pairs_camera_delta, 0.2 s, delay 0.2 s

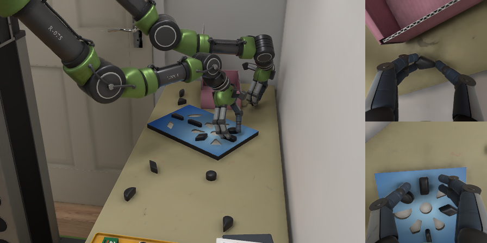R 155 31 1339, 17 97 15, -66 23 -71, 56, tips 0 -40 145, 12 32 147, -12 33 147. L 280 -85 1591, -16 84 52, 57 -35 74, 33, tips 0 26 145, 12 -23 146, -12 -24 146. Base. Camera 1487, 0 -89 -46

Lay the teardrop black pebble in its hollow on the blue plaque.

R: position x=-6 y=-14 z=-56 rotation rx=+1.4 ry=-16.4 rz=-18.8 grip=-2 thumb thumb_x=+0 thumb_y=+4 thumb_z=+0 index index_x=+0 index_y=+1 index_z=+0 middle middle_x=+0 middle_y=+2 middle_z=+0 | L: position x=+0 y=-21 z=-68 rotation rx=+4.1 ry=-10.2 rz=-26.6 grip=-15 thumb thumb_x=+0 thumb_y=-7 thumb_z=-2 index index_x=+0 index_y=+7 index_z=-2 middle middle_x=+0 middle_y=+7 middle_z=-2 | base forward=+0 left=+0 turn_left=+0.0
